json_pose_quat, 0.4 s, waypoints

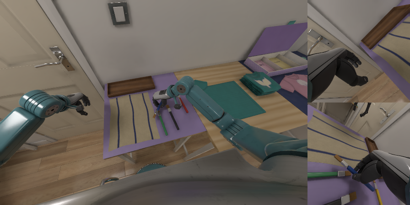R 468 -130 52, 0 -1 -100, 59 81 -1, 8, tips 15 34 124, 21 58 126, 4 57 125. L 499 261 113, 0 0 -100, -100 2 0, 44, tips 15 -18 124, 21 -77 125, 4 -77 125. Base. Camera 140 -17 570, 56 -13 -82, -23 -97 0
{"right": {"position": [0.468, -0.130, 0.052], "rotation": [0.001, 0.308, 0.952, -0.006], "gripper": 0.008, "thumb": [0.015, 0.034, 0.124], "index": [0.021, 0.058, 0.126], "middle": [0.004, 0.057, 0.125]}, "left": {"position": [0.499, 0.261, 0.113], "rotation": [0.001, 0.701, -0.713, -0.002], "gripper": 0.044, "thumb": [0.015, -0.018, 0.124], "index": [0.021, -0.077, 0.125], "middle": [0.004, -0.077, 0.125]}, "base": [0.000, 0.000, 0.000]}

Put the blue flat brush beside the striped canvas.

{"right": {"position": [0.461, -0.038, 0.054], "rotation": [-0.002, 0.526, 0.850, -0.003], "gripper": 0.000, "thumb": [0.016, 0.048, 0.120], "index": [0.020, 0.048, 0.122], "middle": [0.004, 0.052, 0.123]}, "left": {"rotation": [-0.001, 0.701, -0.713, 0.002], "thumb": [0.016, -0.017, 0.124]}, "base": [0.000, 0.000, -0.001]}
